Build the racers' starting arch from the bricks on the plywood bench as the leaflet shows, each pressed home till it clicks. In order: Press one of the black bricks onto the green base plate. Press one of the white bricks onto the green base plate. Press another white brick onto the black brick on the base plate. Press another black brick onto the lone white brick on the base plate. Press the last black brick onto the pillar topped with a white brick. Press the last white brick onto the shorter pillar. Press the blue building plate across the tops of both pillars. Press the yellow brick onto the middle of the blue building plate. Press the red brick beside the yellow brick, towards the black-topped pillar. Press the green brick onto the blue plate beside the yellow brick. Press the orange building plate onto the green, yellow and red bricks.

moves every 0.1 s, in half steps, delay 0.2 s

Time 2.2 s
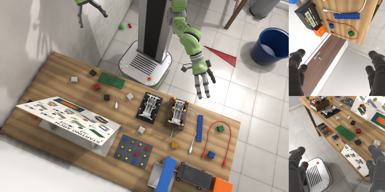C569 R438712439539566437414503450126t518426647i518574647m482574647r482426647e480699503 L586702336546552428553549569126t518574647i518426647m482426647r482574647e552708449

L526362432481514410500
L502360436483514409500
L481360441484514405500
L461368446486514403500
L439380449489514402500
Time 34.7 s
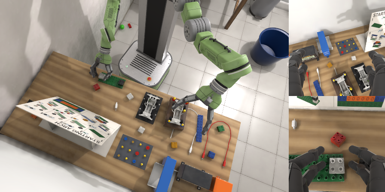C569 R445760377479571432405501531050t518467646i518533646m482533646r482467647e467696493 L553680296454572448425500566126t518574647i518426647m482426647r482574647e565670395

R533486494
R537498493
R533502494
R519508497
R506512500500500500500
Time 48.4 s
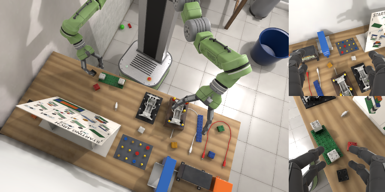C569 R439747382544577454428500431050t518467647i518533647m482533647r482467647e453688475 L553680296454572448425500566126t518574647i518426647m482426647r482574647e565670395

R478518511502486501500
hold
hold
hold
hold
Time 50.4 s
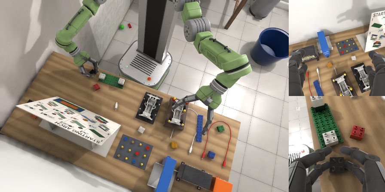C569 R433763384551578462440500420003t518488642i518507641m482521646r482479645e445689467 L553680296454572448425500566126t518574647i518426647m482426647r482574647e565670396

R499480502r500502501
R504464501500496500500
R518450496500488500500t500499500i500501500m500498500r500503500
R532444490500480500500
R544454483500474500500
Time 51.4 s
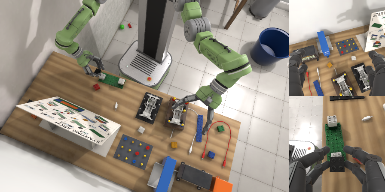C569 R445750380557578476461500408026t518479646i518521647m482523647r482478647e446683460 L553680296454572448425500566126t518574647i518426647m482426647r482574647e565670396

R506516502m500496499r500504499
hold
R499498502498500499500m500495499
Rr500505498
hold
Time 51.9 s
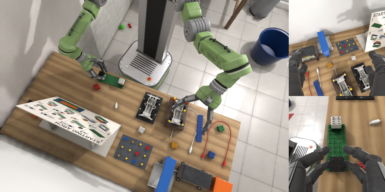C569 R448754378559578481469500405026t518479646i518521647m482523647r482478647e446683456 L553680296454572448425500566126t518574647i518426647m482426647r482574647e565670396

hold
R499502504m500494498
R498504506500498500500
R499504504r500505499
R501504502
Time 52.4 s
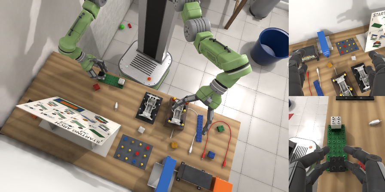C569 R448754378560578480469500405026t518479646i518521647m482522647r482478647e446683457 L553680296454572448425500566126t518574647i518426647m482426647r482574647e565670396

Rr500506499
R500500500m500494498
R501500502
R502500507r500507498
R498500508
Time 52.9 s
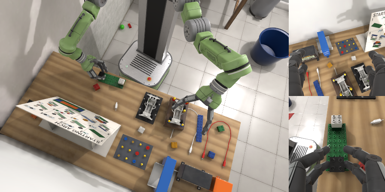C569 R448755378560578481470500405026t518479646i518521647m482522647r482478647e445684456 L553680296454572448425500566126t518574647i518426647m482426647r482574647e565670396

R495500505t500497500i500503500m500497499r500504498
R498500501t500491500i500509500m500504499r500497499
Rt500489500i500511500m500509499r500492499
R502502501i500509500m500510499r500490499
Rm500508500r500492500
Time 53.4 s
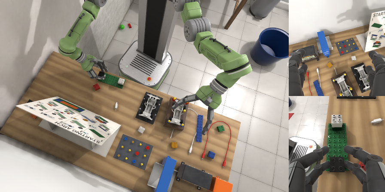C569 R448756379560578481470500405033t518475646i518524647m482523646r482477646e445684456 L553680296454572448425500566126t518574647i518426647m482426647r482574647e565670396

Rm500504501r500495501
Rm500502501
hold
hold
R501476502
R500458506500502500500
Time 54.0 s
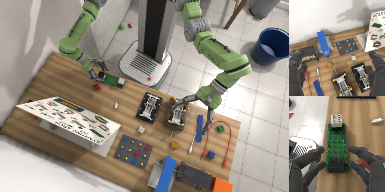C569 R449756379560578481470500405049t518467646i518533647m482533646r482467647e445684456 L553680296454572448425500566126t518574647i518426647m482426647r482574647e565670396

R505466520
R509486536
R510498540
R507504535
R503508521
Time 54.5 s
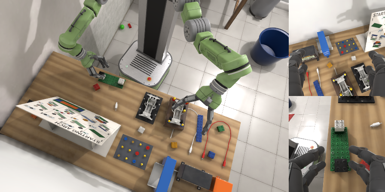C569 R450750382559578480469500405050t518467646i518533647m482533646r482467647e448684461 L553680296454572448425500566126t518574647i518426647m482426647r482574647e565670396

R500512508
R499516502
R501520502
R502528507
R502530507
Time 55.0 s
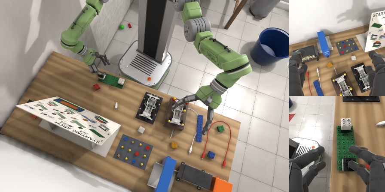C569 R451752386560578480469499405050t518467646i518533647m482532646r482467647e449685465 L553680296454572448425500566126t518574647i518426647m482426647r482574647e565670395

R502530509m500504503
Rm500506504
hold
Rm500508505
R503524513m500510505
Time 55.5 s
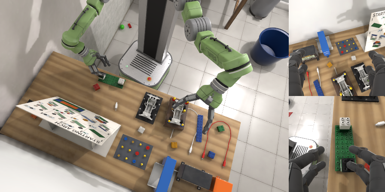C569 R451753385559578478469496405050t518467646i518533647m482528644r482467647e449686464 L554679296454572448425500566126t518574647i518426647m482426647r482574647e565670395

R503508513m500511505
R503490513m500512505
R502480507m500511504
R499474502m500506502
R491474504501506498500m500497498
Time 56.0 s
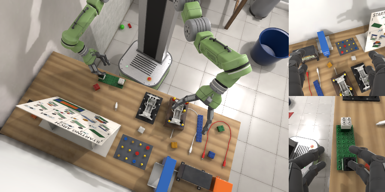C569 R451752387559578479469498405050t518467646i518533647m482534648r482467647e450686465 L553680296454572448425500566126t518574647i518426647m482426647r482574647e565670395

R481474507501514498500m500493497
R470470511499522498500
R458466510499528498500
R451464512499532498500
R447460511499536498500
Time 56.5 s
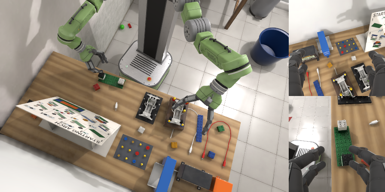C569 R447745387558577474460500408050t518467646i518533647m482534647r482467647e450684469 L553679296454572448425500566126t518574647i518426647m482426647r482574647e565670396

R447460511499536498500
R447458511499536498500
R447458513499536498500e503500526
R447458513497538497500
R447460513497538497500
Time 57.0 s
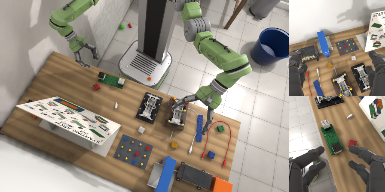C569 R433735389548576456432500426050t518467646i518533647m482533647r482467647e451682477 L553680296454572448425500566126t518574647i518426647m482426647r482574647e565670395

R447460511498536499500
R447460511498536499500
R447460511496536499500
R447460513496536499500
R447458513498536499500
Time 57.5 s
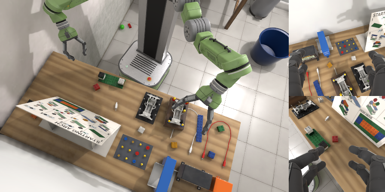C569 R418724391531574440411500454050t518467646i518533647m482533647r482467647e453681483 L553680296454572448425500566126t518574647i518426647m482426647r482574647e565670395

R453464512498532499500
R462470511498528499500
R471476507498522501500
R480484505498514501500
R489492503500506500500
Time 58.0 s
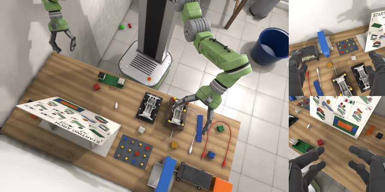C569 R404714393512572432401500483050t518467646i518533647m482533647r482467647e454679486 L553680296454572448425500566126t518574647i518426647m482426647r482574647e565670395

R495496503500502500500
hold
hold
B501500501
B507501505
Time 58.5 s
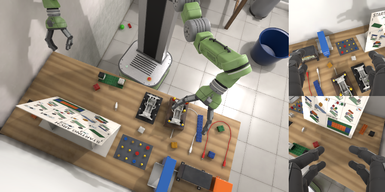C569 R401712394507572431401500490050t518467646i518533647m482533647r482467647e454679487 L553680296454572448425500566126t518574647i518426647m482426647r482574647e565670395

B517504513
B529506522
B539508529
B545510533
B547511534
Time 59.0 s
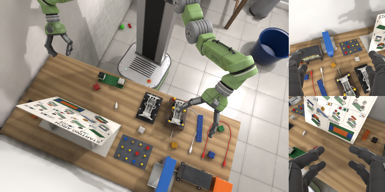C569 R403711381510571431401500485050t518467646i518533647m482533647r482467647e452679478 L559678291457571445422500562126t518574647i518426647m482426647r482574647e567670390

B544509532
B536508528
B526506521
B514503511
hold
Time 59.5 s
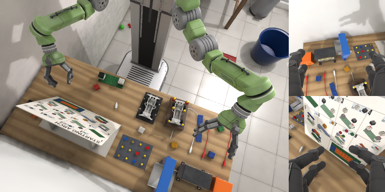C569 R410712343518572433404500474050t518467646i518533647m482533647r482467647e447679447 L575680271463572441415500553126t518574647i518426647m482426647r482574647e571670374

hold
hold
hold
hold
hold
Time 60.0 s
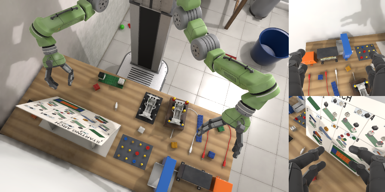C569 R411711343519572433404500473050t518467646i518533647m482533647r482467647e447679443 L577679273464572440414500552126t518574647i518426647m482426647r482574647e572670372

hold
hold
hold
hold
R499504502 L497502503
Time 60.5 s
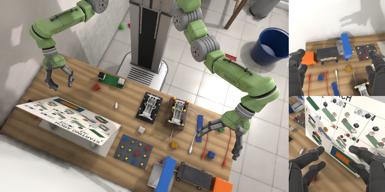C569 R411712341519572433404500473050t518467646i518533647m482533647r482467647e447679442 L577680271464572441414500552126t518574647i518426647m482426647r482574647e572670372

R498518499e499518498 L498518499e499518498
R498532499e499534498 L498532499e501534498
R499538502e498542499 L499538502e501540498
R499530502e500534500 L499528504e501532498
R501516504e500518500 L501514504e501518498
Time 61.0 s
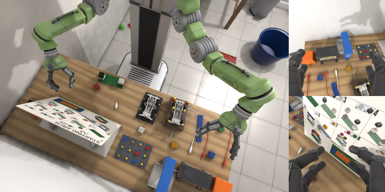C569 R411717341519572433404500473050t518467646i518533647m482533647r482467647e447683442 L577685271464572441414500552126t518574647i518426647m482426647r482574647e572674372

hold
L499498504
hold
hold
R496480501e495500495
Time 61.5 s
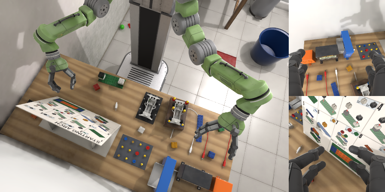C569 R411720342519572433404500473050t518467646i518533647m482533647r482467647e447687442 L577688272464572440414500552126t518574647i518426647m482426647r482574647e572678372

R489456501500502500500e490502489 Le501500498
R473436499500508500500
R455430498500516500500
R431440496502524501500
R409460492502530501500
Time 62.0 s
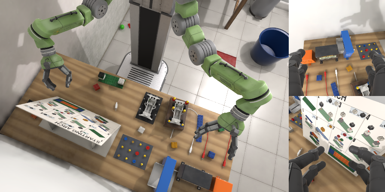C569 R407710341516572432403500477050t518467646i518533647m482533647r482467647e445687441 L577688271464572441414500552126t518574647i518426647m482426647r482574647e572679372

R397484489502534501500
R393506488502534501500
R395522489500534500500
R397532491500536500500
R403544493501534502500
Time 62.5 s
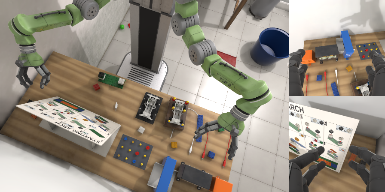C569 R381704338497573432400501505050t518467646i518533647m482533647r482467647e436681433 L577688271464572441414500552126t518574647i518426647m482426647r482574647e572678372

R409554492501532502500
R419566493499530502500
R427576493499526502500
R439588494499522502500
R451594497501518502500
